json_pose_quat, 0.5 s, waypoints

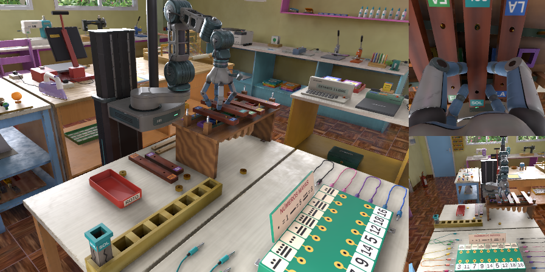R 422 99 240, 0 0 -100, -71 -71 0, 52, tips 0 -35 156, 36 0 157, 0 36 156, -35 0 156. Base. Camera 1100 -846 642, -56 71 -44, 77 63 5
{"arm": {"position": [0.422, 0.099, 0.240], "rotation": [0.000, 0.923, -0.384, 0.001], "gripper": 0.052, "thumb": [0.000, -0.035, 0.156], "index": [0.036, 0.000, 0.157], "middle": [0.000, 0.036, 0.156], "ring": [-0.035, 0.000, 0.156]}, "base": [0.000, 0.000, 0.000]}

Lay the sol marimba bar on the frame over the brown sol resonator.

{"arm": {"position": [0.422, 0.099, 0.219], "gripper": 0.037, "thumb": [0.000, -0.009, 0.145], "index": [-0.006, 0.000, 0.133], "middle": [0.002, -0.005, 0.134], "ring": [0.004, 0.000, 0.134]}}
